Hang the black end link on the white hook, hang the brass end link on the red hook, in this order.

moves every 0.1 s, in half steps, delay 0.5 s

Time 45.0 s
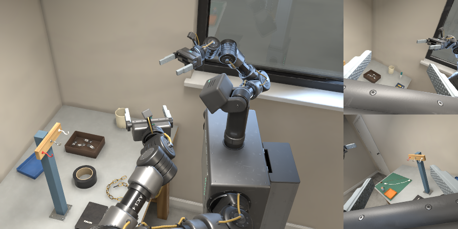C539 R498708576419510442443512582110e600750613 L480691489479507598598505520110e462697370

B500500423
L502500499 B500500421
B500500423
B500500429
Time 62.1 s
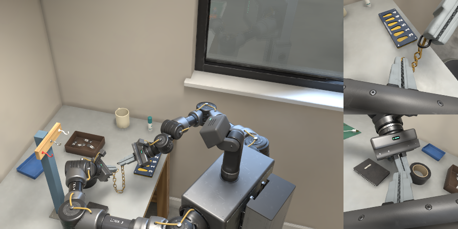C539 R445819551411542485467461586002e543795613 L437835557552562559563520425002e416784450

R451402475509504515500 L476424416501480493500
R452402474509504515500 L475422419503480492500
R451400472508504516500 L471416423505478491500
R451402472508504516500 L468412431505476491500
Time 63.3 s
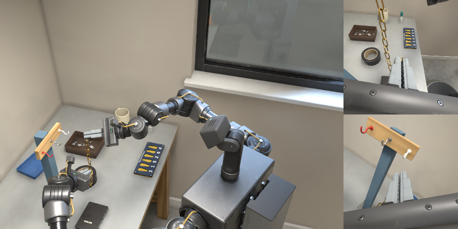C539 R414762535401515497488438577002e518762591 L419787509527551582592511462002e421772394

L466404480503472492500
L472416482504476494500
L476438487502482495500
L485460492501488497500
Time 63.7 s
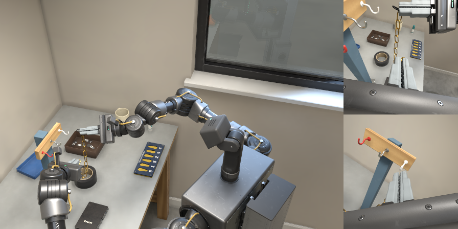C539 R411755533401511498491436576002e517760588 L412765502513547587598505482002e424764391

L492482497
hold
hold
hold
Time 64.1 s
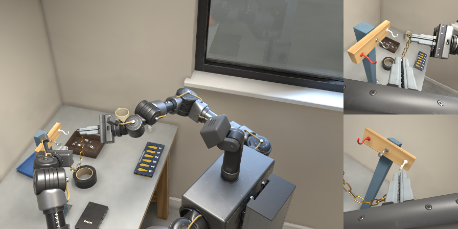C539 R411756534401511498491436576002e516760588 L403743497497544590600497505002e425755394

hold
hold
R503498501 L503498501
hold
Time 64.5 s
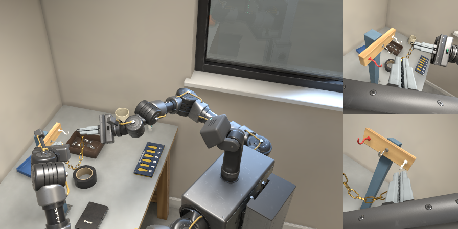C539 R411756534401511498491436576002e516760588 L401737496493544590599496510002e425751395

hold
hold
hold
hold
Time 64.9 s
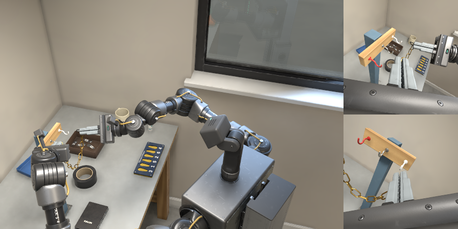C539 R411756534401511498491436576002e516760588 L401737496493544590599496510002e425751395

hold
hold
hold
hold
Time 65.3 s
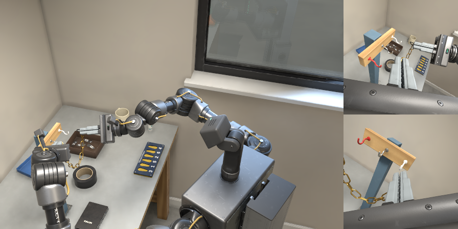C539 R411755534401511498491436576002e517760588 L401737496493544590599496510002e425751396

R501500502
hold
hold
hold
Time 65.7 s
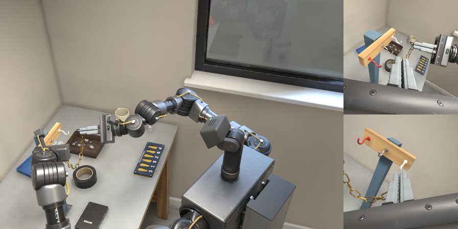C539 R411755534401511498491436576002e517760588 L401737496493544590599496510002e425751396

hold
hold
hold
hold
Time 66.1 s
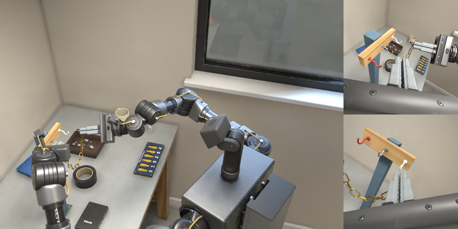C539 R411756534401511498491436576002e517760588 L401737496493544590599496510002e425751396

hold
hold
hold
hold
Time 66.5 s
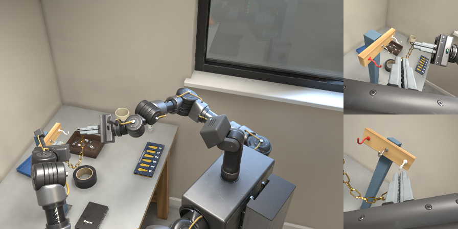C539 R411756534401511498491436576002e517760588 L401737496493544590599496510002e425751396

hold
hold
hold
hold
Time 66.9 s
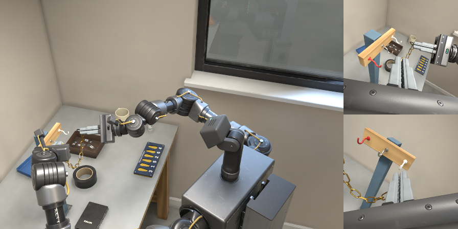C539 R411756534401511498491436576002e517760588 L401737496493544590599496510002e425751396

hold
hold
hold
hold
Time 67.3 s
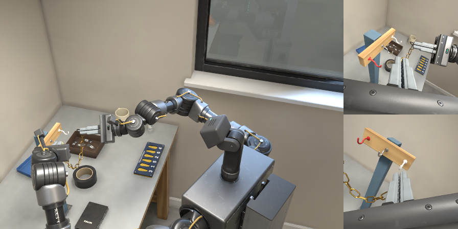C539 R411756534401511498491436576002e517760588 L401737496493544590599496510002e425751396

hold
hold
hold
hold
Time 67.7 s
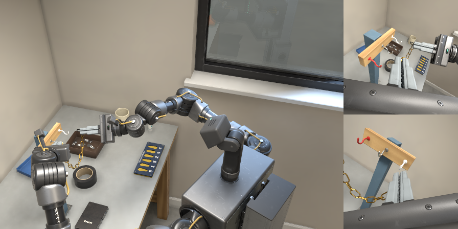C539 R411756534401511498491436576002e517760588 L401737496493544590599496510002e425751396

hold
hold
hold
hold
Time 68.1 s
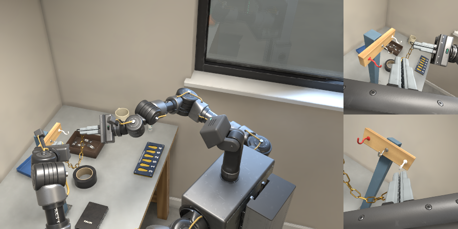C539 R411756534401511498491436576002e517760588 L401737496493544590599496510002e425751396

hold
hold
hold
hold
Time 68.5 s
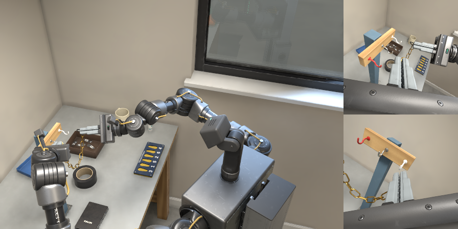C539 R411756534401511498491436576002e517760588 L401737496493544590599496510002e425751396

hold
hold
hold
hold
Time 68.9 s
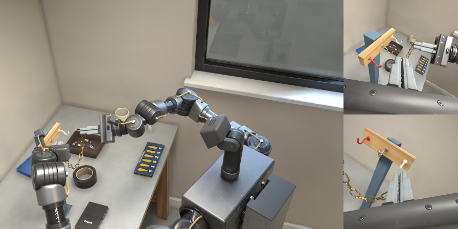C539 R411756534401511498491436576002e517760588 L401737496493544590599496510002e425751396

hold
hold
hold
hold
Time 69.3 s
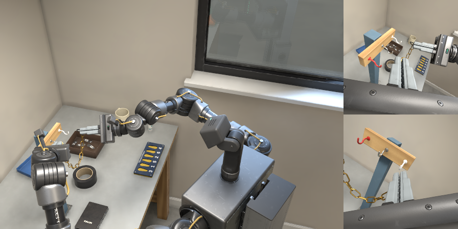C539 R411756534401511498491436576002e517760588 L401737496493544590599496510002e425751396

hold
hold
hold
hold
